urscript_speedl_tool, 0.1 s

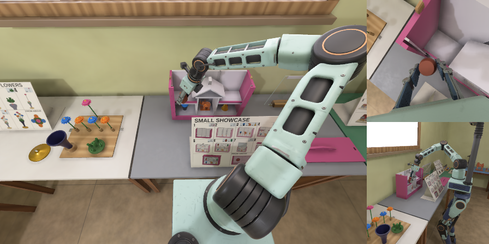R -1 585 547, -27 94 21, 64 1 77, 49. Base. Camera 811, 0 83 56, 100 0 0

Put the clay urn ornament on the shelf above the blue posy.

speedl(in_tool([0.086, 0.151, 0.089, 0.09, -0.01, -0.30]), a=5)
rq_move(182)
set_base([0.000, 0.000, 0.00])
